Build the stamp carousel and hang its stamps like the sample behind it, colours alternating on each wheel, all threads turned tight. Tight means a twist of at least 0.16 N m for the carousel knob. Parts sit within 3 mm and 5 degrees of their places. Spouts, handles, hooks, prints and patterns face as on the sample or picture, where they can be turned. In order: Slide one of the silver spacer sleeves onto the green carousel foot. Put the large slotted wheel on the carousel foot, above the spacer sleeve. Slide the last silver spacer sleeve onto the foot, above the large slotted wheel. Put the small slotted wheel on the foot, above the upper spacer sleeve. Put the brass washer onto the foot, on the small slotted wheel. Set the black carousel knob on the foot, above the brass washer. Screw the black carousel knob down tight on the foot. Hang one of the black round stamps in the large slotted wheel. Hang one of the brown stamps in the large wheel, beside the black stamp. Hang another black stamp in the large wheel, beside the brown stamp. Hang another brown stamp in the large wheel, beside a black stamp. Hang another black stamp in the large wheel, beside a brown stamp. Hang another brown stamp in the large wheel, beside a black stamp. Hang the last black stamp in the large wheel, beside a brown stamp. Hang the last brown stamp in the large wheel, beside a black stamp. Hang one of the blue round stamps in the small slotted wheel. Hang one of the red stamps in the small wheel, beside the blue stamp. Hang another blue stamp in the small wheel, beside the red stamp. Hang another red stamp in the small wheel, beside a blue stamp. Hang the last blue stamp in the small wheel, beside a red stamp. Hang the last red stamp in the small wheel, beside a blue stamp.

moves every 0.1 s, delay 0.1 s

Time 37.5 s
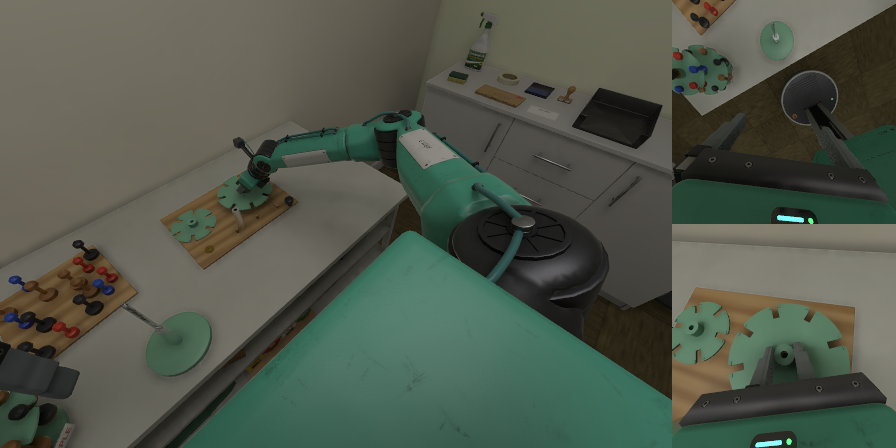C551 R422659419440577523536500593028e536583376 L430567259500600500599500514110e359530201

R481457474501491501500e495483504
R478457470500489500500
R477455468500488500500
R477456467500488500500
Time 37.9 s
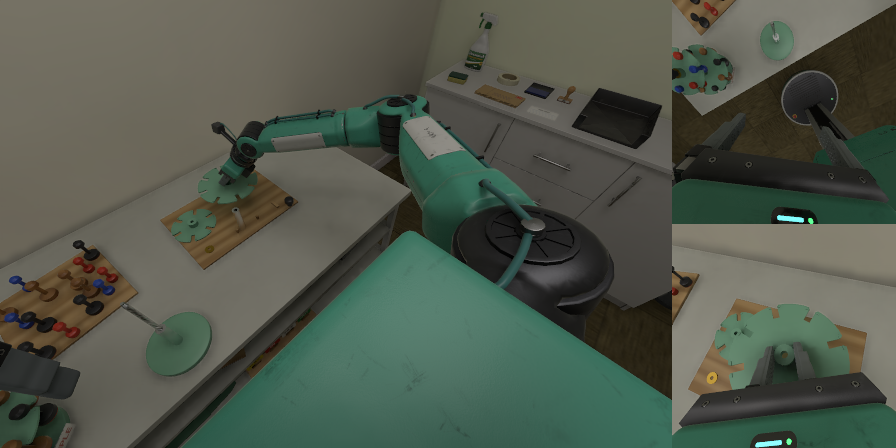C551 R414642409438577515523500597028e536575378 L430567259500600500599500514110e359530202

R478456466500488500500
R481459462500488500500e489486501
R484463457500487501500e490487501
R488468452500487501500e491487501
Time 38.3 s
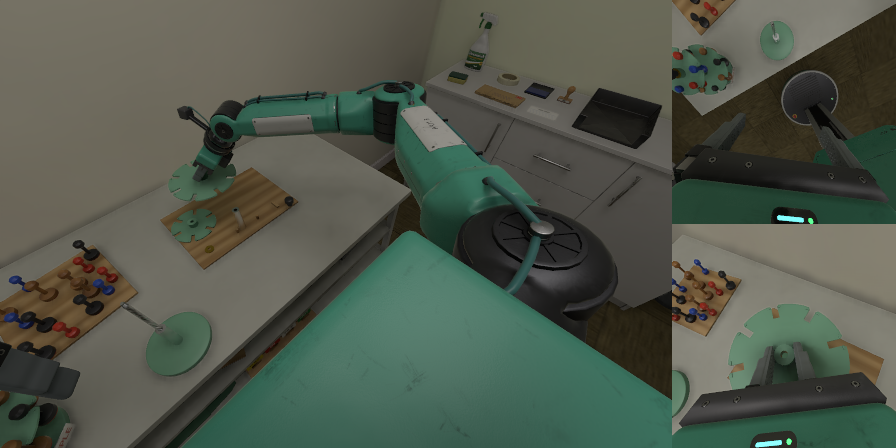C551 R405625394436577504505500600028e532569378 L430567259500600500599500514110e359530202

R493473448500487500500
R497479445500488500500
R500484443500488500500
R503488442500488500500
